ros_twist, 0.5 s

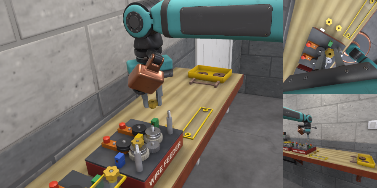R 456 -72 1025, 1 -1 -100, -79 -61 0, 26. Camera 177 509 1350, 43 -80 -42, -90 -43 -9

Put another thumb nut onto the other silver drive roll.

twist: {linear: {x: -0.014, y: 0.045, z: -0.038}, angular: {x: 0.00, y: 0.00, z: 0.84}}
gripper: {position: 0.000}
